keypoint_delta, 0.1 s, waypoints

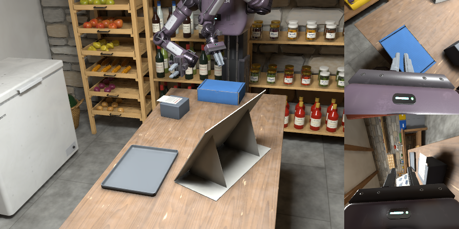R -43 680 1870, -48 6 -88, 3 100 5, 30. L 232 672 1954, 28 76 -59, -90 0 -43, 10. Base. Camera 1694, -3 45 89, 100 6 0

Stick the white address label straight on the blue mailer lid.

R490563488502502498502502498 L500501498496500499505500503 B500500500
